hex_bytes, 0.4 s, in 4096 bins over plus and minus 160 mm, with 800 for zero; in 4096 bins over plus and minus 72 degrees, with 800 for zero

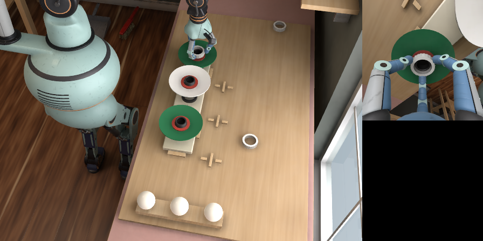R 52 1080 1099, 1 100 0, -100 1 -1, 47, tips 0 -31 146, 27 16 146, -28 16 146. Base. Camera 1187, -1 81 59, 100 1 0

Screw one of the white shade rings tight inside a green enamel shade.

8008017F57F97FA61F96C80074081D8BF86B82B73B87182C800800800
